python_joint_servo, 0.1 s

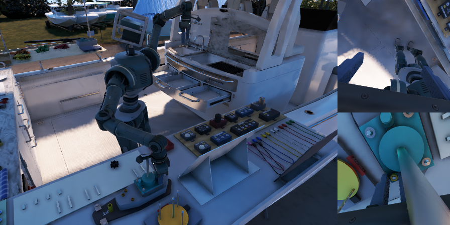R joints 44 72 -43 67 -103 88 131, 427 -594 90, 0 0 -100, -62 79 0, 19. L joints -1 141 37 93 -32 109 -148, 312 276 536, 0 0 -100, 0 -100 0, 110. Torso joints 508. Base. Camera 689 -1257 865, -27 82 -51, 95 31 0
right.servo_j([0.770, 1.258, -0.747, 1.166, -1.794, 1.528, 2.292])
right.gripper.move(0.019)
left.servo_j([-0.012, 2.466, 0.637, 1.627, -0.567, 1.895, -2.588])
left.gripper.move(0.110)
torso.move(0.508)
base.move(0.000, 0.000, 0.000)

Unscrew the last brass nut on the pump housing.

right.servo_j([0.758, 1.254, -0.726, 1.166, -1.802, 1.533, 2.750])
right.gripper.move(0.027)
